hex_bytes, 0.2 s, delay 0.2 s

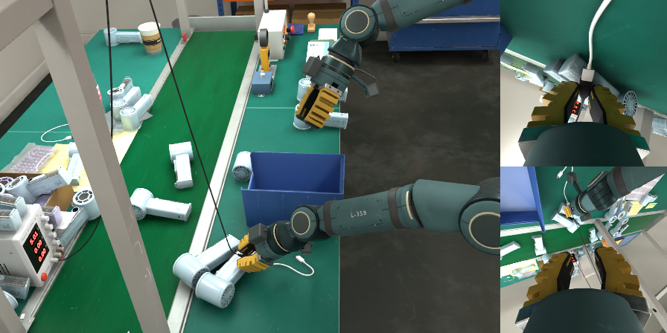R 72 543 849, -53 74 -41, 24 -33 -91, 34. L -78 830 759, -73 65 21, -6 24 -97, 14. Camera 1629, -5 61 79, 100 8 0

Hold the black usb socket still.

80A80D81F7CA7C37D6A127E27E97968287F481FEE9
